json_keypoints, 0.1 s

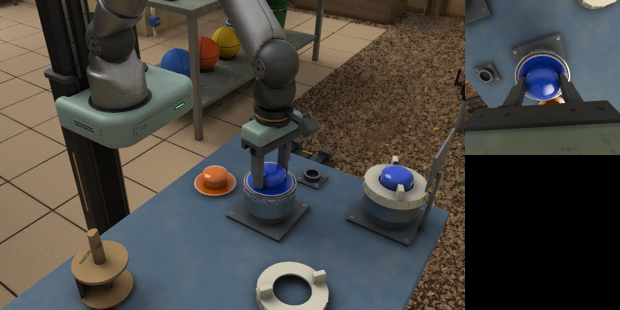R 559 -94 99, 1 0 -100, -22 -98 0, 57. Camera 893 -687 606, -48 67 -56, 82 58 -1
{"arm": {"points": [558.3, -93.9, 219.4, 567.5, -56.4, 99.4, 550.6, -131.7, 99.4]}}

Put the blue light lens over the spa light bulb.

{"arm": {"points": [558.2, -93.9, 218.9, 566.6, -58.3, 98.8, 551.1, -130.1, 98.9]}}
